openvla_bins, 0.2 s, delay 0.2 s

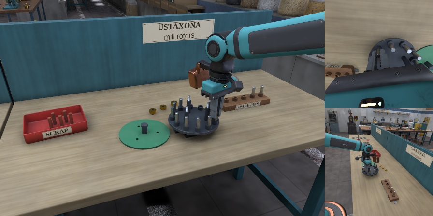R 177 17 831, 0 88 48, -81 28 -52, 10. Base. Camera 1294, 0 -88 -48

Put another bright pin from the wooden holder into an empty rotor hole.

128 128 128 128 128 128 61 128 128 128
